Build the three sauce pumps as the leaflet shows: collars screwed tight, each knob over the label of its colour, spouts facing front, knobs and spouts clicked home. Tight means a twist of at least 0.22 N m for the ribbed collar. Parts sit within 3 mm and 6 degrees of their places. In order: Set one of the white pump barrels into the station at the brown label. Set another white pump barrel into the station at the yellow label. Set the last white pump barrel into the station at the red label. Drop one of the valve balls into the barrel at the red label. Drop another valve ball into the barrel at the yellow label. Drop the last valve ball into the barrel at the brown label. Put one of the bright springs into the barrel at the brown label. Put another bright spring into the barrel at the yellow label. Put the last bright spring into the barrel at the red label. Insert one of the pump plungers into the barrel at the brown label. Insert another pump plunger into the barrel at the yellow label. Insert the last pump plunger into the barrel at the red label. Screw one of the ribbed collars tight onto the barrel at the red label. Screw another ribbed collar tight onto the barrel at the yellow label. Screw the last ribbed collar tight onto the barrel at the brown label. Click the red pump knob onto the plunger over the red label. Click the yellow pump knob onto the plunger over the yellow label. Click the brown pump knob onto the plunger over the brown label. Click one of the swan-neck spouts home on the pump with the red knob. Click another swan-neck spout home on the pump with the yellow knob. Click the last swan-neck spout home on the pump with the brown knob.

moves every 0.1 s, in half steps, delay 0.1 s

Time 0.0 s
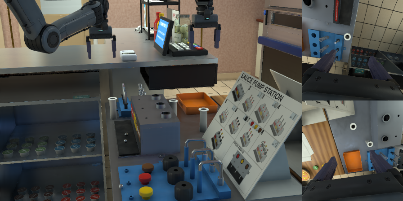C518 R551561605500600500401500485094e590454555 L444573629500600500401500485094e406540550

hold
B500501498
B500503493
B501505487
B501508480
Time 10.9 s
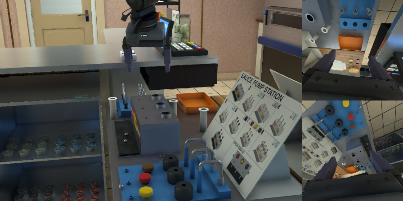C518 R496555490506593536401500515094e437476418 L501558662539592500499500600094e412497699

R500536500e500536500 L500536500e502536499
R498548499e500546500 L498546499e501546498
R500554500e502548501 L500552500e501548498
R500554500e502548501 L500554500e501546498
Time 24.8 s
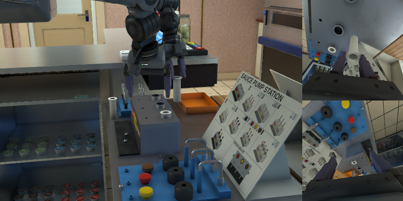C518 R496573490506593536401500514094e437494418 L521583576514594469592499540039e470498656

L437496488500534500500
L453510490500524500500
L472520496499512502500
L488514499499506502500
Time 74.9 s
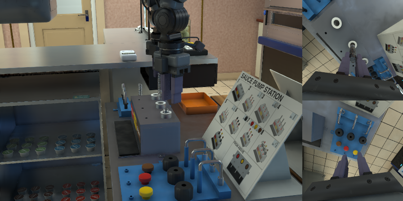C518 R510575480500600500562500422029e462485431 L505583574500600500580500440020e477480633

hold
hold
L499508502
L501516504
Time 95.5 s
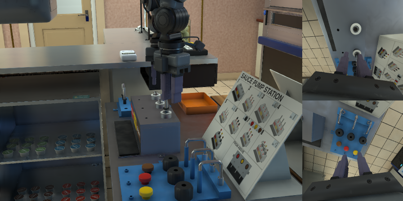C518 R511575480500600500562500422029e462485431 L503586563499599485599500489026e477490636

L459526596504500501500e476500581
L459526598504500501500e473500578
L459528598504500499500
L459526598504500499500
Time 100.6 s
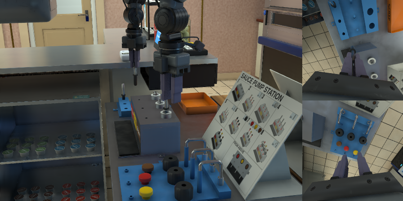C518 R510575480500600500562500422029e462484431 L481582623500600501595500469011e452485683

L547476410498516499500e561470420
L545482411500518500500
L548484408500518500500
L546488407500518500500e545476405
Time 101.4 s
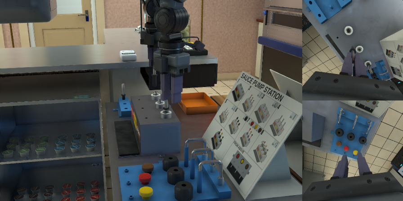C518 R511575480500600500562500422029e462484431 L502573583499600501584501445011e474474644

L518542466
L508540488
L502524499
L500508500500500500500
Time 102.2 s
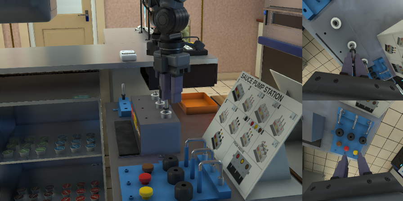C518 R511575480500600500562500422029e462484431 L506582575500600500580500441011e477480634

L497522503
L499526502
L501534498
L501542498
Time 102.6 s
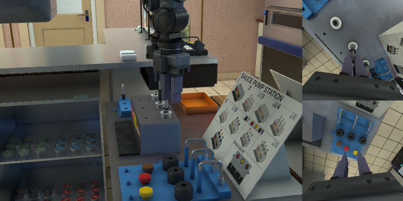C518 R510575480500600500562500422029e462484431 L506587575499600499581500441011e477483635

L498538499
L498526499
L500514500
hold
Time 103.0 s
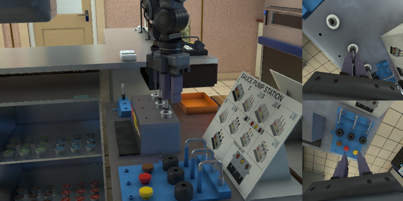C518 R510575480500600500562500422029e462484431 L505594575499600499580500441011e477488633

hold
hold
L500498500500500500515
hold
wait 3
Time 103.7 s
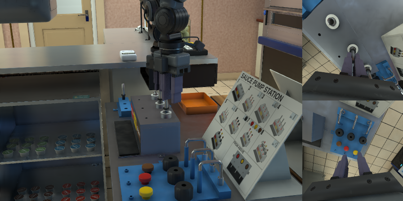C518 R511575480500600500562500422029e462484431 L505595575500600499580500441013e477489633

hold
hold
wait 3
L500482500
L499464504
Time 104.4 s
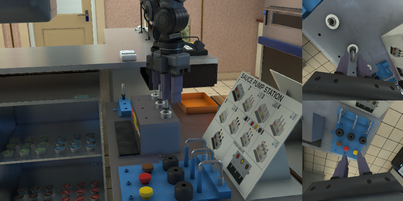C518 R510575480500600500562500422029e462484431 L505594575499600499580500441026e477489633

L491452522500494500500e495462532
L480454546500486500500
L471474569502482501500
L464498579502480501500
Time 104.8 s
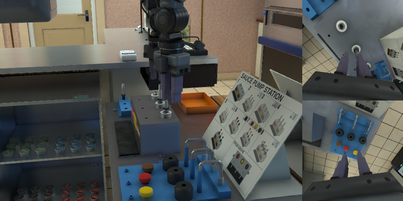C518 R511575480500600500562500422029e462484431 L503585582500600499584499446026e476482640

L463512577499476502500
L466520573499474502500
L464524579500472500500e468508568
L462528587500472500500
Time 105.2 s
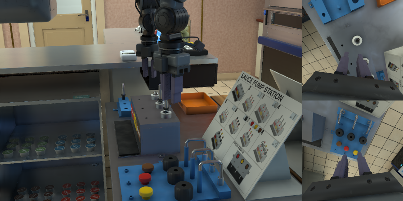C518 R511575480500600500562500422029e462484431 L495588599500600499593500463026e470483657

L460528593500472500500
L458528594502472501500
L458530592502472501500
L459530590500472500500
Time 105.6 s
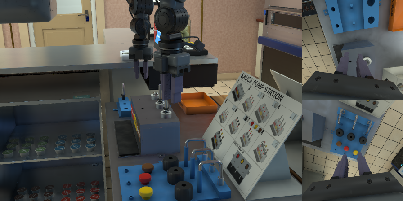C518 R511575480500600500562500422029e462484431 L486594619500600500599500484026e460486674

L458528592500472500500e432508568
L458528592500472500500e431506559
L459528590500472500500e420518560
L458530592500472500500e410530557
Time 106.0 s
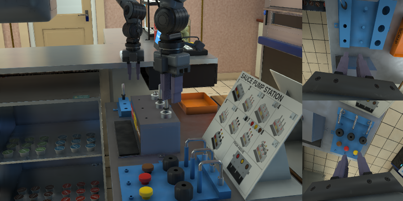C518 R511575480500600500562500422029e462484431 L477600639500600499600500505026e445488688

L458530594502472501500e415522548
L460528593502472501500e419508541
L462526587500472500500e420512533
L464526581500474500500e426512526
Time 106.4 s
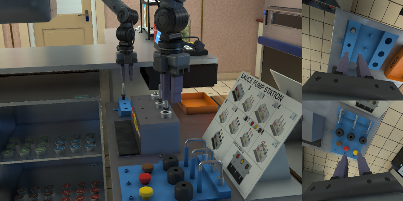C518 R511575480500600500562500422029e462485431 L468606659500600500596500527026e427493699

L470520566500480500500e445510515
L481512544500486500500
L492506521
hold
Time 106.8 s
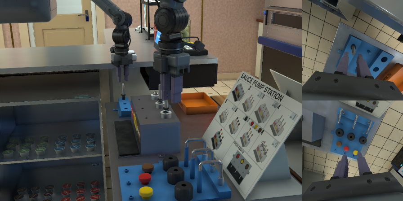C518 R510575480500600500562500422029e462484431 L462610672500600500592500540026e414495703

hold
L500500500
L500502500
L502512501
L504522501
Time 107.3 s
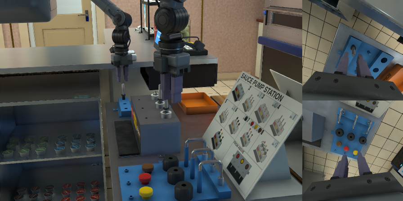C518 R510575480500600500562500422029e462484431 L462611672500600500592500540026e413495703

L504530499
L502534499
L500530500
L498522499
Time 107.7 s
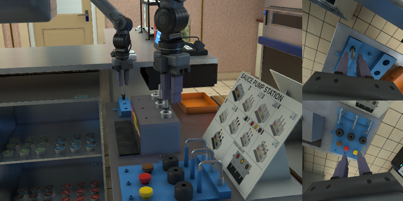C518 R511575480500600500562500422029e462484431 L463617672500600500592501540026e417497702

L500512500
hold
hold
L500500500501500498481
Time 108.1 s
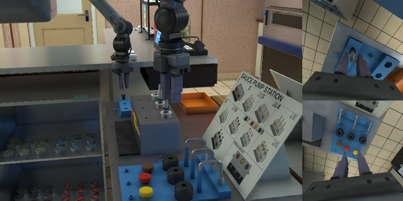C518 R511575480500600500562500422029e462484431 L463620672500600500592500540026e418499702

hold
hold
hold
hold
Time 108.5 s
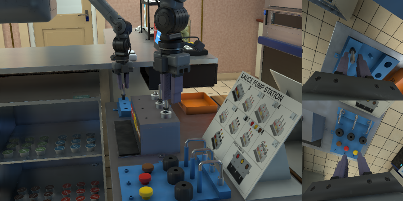C518 R511575480500600500562500422029e462484431 L463620672500600500592500540024e417499702

hold
hold
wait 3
L500482500
L500462500
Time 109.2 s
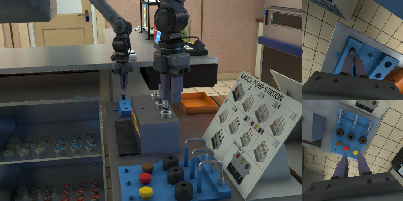C518 R510575480500600500562500422029e462484431 L463620672500600500592500540011e417499702

L503440497
L508426488
L514428475501502502500e504476501
L521438463501506502500e521476498
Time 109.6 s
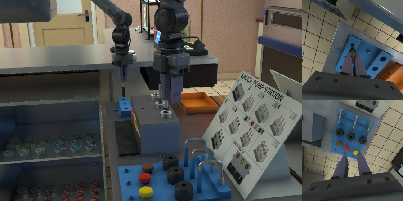C518 R510575480500600500562500422029e462484431 L463608671501600500592499539011e413494704

L530450448500518500500e541482489
L535458437500526500500
L540460426499528502500
L547460420499528502500
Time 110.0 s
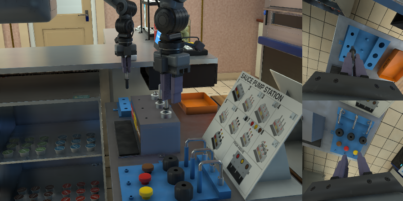C518 R510575480500600500562500422029e462485431 L469596660500600501596499528011e421490702

L548462416500528500500
L546462415500526500500
L547462418500526500500e577480452
L547462418498526499500e572478446
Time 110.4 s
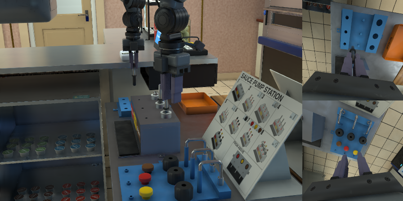C518 R510575480500600500562500422029e462484431 L479587642500600501600500508011e438488694

L547460418500528500500e571476442
L545460417500528500500e566474438
Re499500502 L548462416498526499500e565458427
L544466421500524500500e556456431
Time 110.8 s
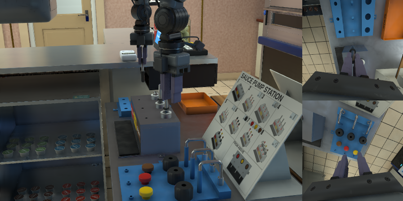C518 R511575480500600500562500422029e462485431 L490579624500600500599500487011e454482681

L542468429500522500500
L535484437500520500500e539478438
L531510444498518499500e535482439
L526538455500514500500
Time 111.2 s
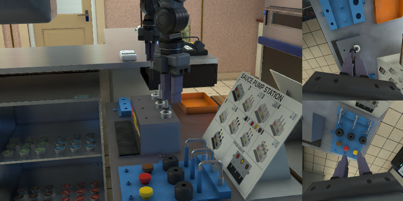C518 R510575480500600500562500422029e462485431 L498573608500600500595500470011e464475666

L514548475500508500500
L504542493
L500524500
hold
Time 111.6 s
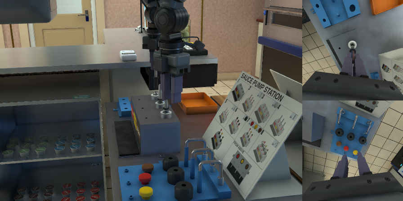C518 R510575480500600500562500422029e462485431 L502581602500600500593501463011e469478658

hold
hold
L499506504
L499514504
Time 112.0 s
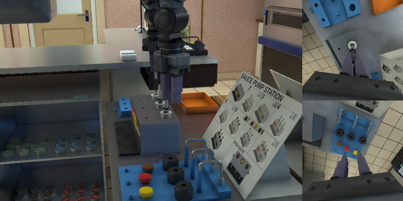C518 R511575480500600500562500422029e462485431 L502582602500600500593500463011e469479658

L499522502498500499500
L500526500
L500534500
L500542500
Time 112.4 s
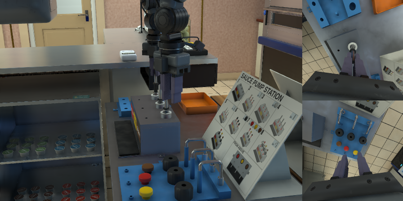C518 R510575480500600500562500422029e462485431 L502588602500600499593500463011e469482659

L500538500
L500524500
L500512500
hold
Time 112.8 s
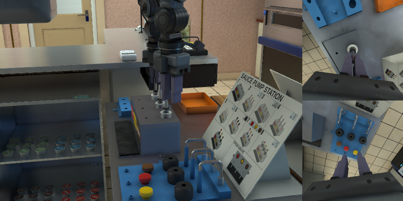C518 R510575480500600500562500422029e462485431 L502595602500600499593500463011e470487657

hold
hold
L500498500500500500515
hold
L500500500
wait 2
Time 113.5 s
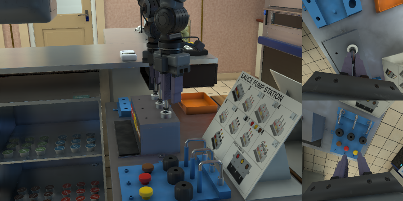C518 R511575480500600500562500422029e462485431 L502595602500600499593500463013e470487657

hold
hold
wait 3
R500514506500498500538 L499480502e499478502
R500532515500496500500 L498460508e495466511
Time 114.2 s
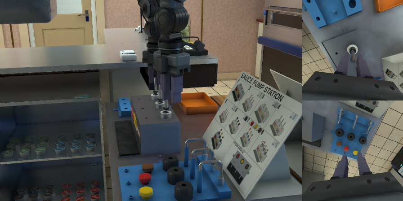C518 R511575480500600500562500422029e462485431 L502594602500600499593500463026e470487657

R501552523500494500500 L493446529
R501570532500490500500 L483446551
R501582538500488500500 L475456576
R501586540500488500500 L472474596
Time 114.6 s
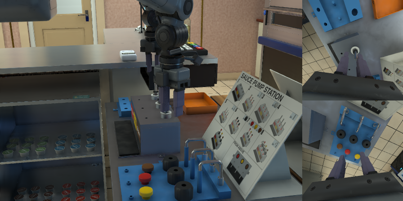C518 R511588486500600500567500426050e467488435 L499583610500600499593499463026e467479664

R501586540501488498500 L468484603
R501586540501488498500 L468488603e434484570
R501586538500488500500e533540543 L468488603502500501500
R501586538500488500500e532540547 L468486603
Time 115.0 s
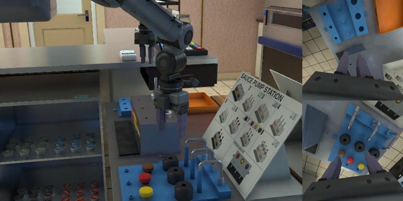C518 R511608495500600500574500432067e475496443 L492580633500600499593500463026e453475681

R502580536501488498500e528540548 L470486604
R501574534501490498500 L470488604
R501556525500492500500 L469488599
R501538517500494500500 L470488593
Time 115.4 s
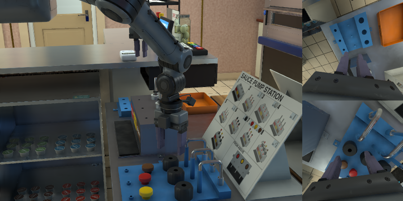C518 R511625503500600500579500439067e482506454 L485576656500600500593500463026e435474694

R502518509 L477490572
L485494550
R501500498 L493498525
hold
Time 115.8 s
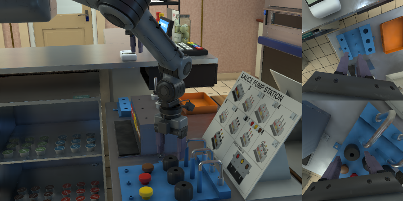C518 R511628504500600500580500440067e483509457 L481575670500600500593500463026e422476701

hold
hold
R499518504 L500500500
R498536506
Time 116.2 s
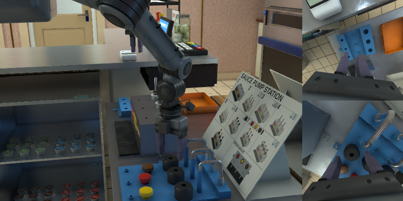C518 R512629504500600500580500440067e483509457 L481575670500600500593500463026e421476701

R496540505
R498534499
R501520498
hold
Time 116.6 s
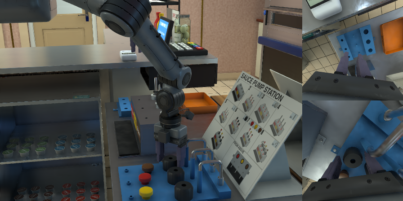C518 R511637505500600500580500440067e483514461 L481575670500600500593500463026e421476701

hold
R502500501500500500481
hold
hold
hold
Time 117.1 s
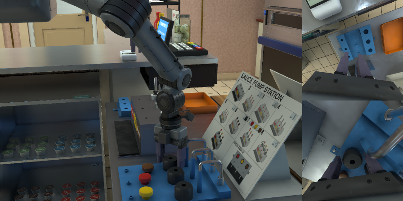C518 R511637505500600500580500440064e483514461 L481575670500600500593500463026e421476701

hold
hold
R500498500500500500495
hold
R500500500
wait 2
R500480500
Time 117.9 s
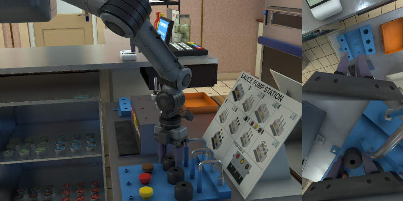C518 R511637505500600500580500440051e483514461 L481575670500600500593500463026e421476701

R499456502
R501430504500496500500
R499410512500494500500
R500400523500494500500
